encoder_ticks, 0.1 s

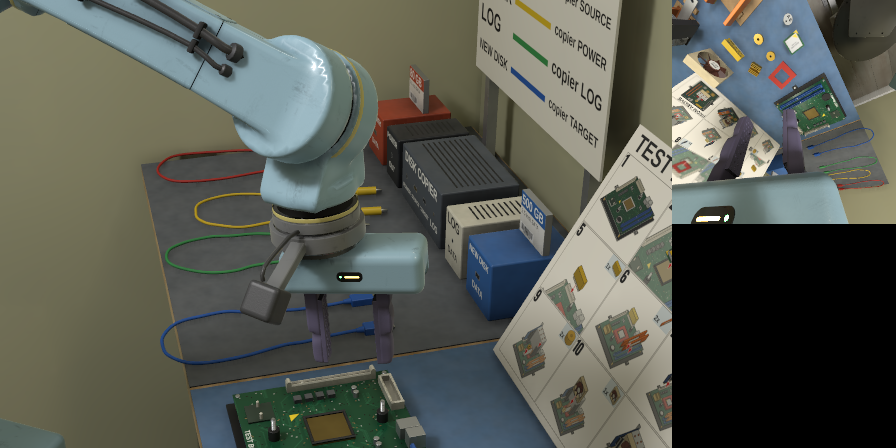R joints 91 14 4 101 -24 71 -116, 72 -461 243, -4 -9 -99, -20 98 -8, 37. Torso joints 487. Camera -570 -725 723, 82 33 -47, 36 -93 -1
3082,2203,2097,3193,1775,2858,730,37,487

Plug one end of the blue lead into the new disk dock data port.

3055,2182,2116,3258,1777,2756,738,33,487
